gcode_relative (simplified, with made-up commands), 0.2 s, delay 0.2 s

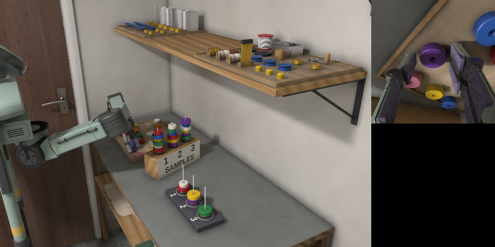R 666 116 35, 18 -21 -96, 74 67 -1, 46. Base. Camera 206 -1404 822, 41 82 -39, 89 -45 -2

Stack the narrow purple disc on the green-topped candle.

G91 G1 X-0.7 Y0.0 Z-0.5 A0.2 B-0.5 C0.0 S0.0
